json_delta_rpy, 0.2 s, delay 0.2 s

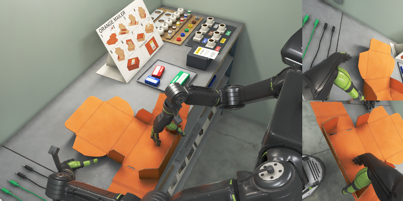R 426 -56 859, -36 -21 -91, 77 48 -42, 92, tips 15 -7 124, 20 102 125, 4 98 126, -12 101 121, -28 99 105. L 648 208 886, -19 -89 -42, -85 -7 52, 96, tips 15 20 119, 21 -112 120, 4 -114 121, -12 -114 118, -28 -111 97. Base. Camera 119 696 1797, 34 -66 -67, -89 -46 0

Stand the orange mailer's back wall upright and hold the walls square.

{"right": {"position": {"x": 0.1, "y": -0.4, "z": -0.1}, "grip": 0.81, "index": {"index_x": 0.1, "index_y": -1.2, "index_z": -0.2}}, "left": {"position": {"x": -23.9, "y": -14.9, "z": 7.1}, "rotation": {"roll": -2.8, "pitch": -6.7, "yaw": -0.1}}}
